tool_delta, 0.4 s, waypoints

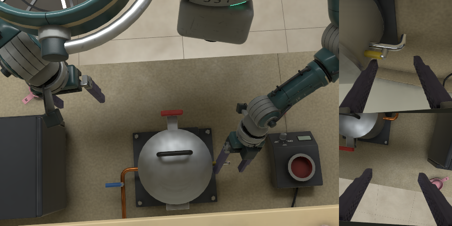R -189 742 152, 12 99 -10, -99 11 -11, 80. L 162 969 13, -21 82 -53, 96 28 6, 62. Camera 1083, 0 99 17, 100 0 0

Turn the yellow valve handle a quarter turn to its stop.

R500500500 L520501491500500500500
